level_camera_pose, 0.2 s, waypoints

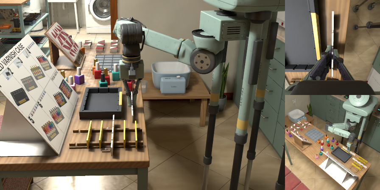R -35 523 1148, 0 100 0, 100 0 5, 3. Base. Camera 562, 0 40 92, 100 -1 0
R491631537500600500600500505003 B500500500

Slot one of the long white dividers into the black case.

R490618537500600501600500505000 B499500500
